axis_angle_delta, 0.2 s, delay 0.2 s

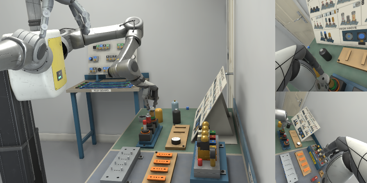R 264 -422 522, 0 0 -100, 94 34 0, 104, tips 9 -10 133, 25 112 135, 7 113 135, -11 113 131. L 523 59 129, 0 0 -100, -77 -64 0, 11, tips 15 -31 134, 17 -69 135, 7 -48 68, -11 -47 60. Base. Camera 464 -1282 535, 0 97 -24, 100 -2 -8

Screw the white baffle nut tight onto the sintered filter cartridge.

right position: 0.0 0.0 0.0; thumb: 0.0 0.0 0.0; index: 0.0 0.0 0.0; ring: 0.0 0.0 0.0
left position: 0.1 0.1 -0.1; rotation: -0.28 0.96 0.03 1.0; gripper: 0.0; thumb: 0.1 -1.1 -0.3; index: 0.1 1.0 -0.3; middle: 0.0 0.0 0.0; ring: 0.0 0.1 0.0
base: 0.0 0.0 0.0
